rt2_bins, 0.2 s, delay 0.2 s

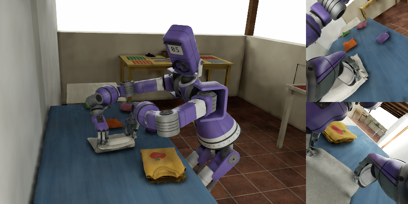R 559 22 883, 3 1 -100, -22 98 0, 3, tips 17 41 122, 22 60 125, 4 59 125, -13 56 122. L 390 -15 883, 0 1 -100, -22 98 1, 4, tips 14 -42 122, 22 -61 125, 4 -61 125, -13 -58 122. Base. Camera 689 1336 1560, -27 -91 -32, -96 27 5

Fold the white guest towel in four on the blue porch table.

0 129 121 134 128 128 128 255 128 128 128 128 128 128 128 128 128 128 128 128 130 121 134 128 128 128 255 128 128 128 128 128 128 128 128 128 128 128 128 128 128 128
